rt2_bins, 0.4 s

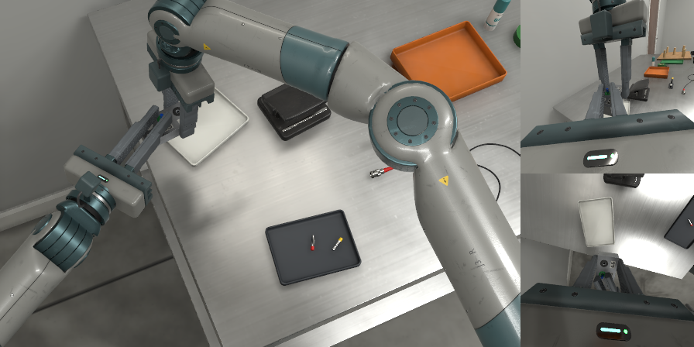R 753 38 1008, -1 8 -100, -98 -19 0, 45. L 749 71 1031, 66 -75 -11, -75 -66 0, 14. Camera 193 143 1972, 39 -19 -90, -34 -94 5

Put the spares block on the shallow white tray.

0 128 128 128 128 128 128 186 123 133 131 128 128 128 228
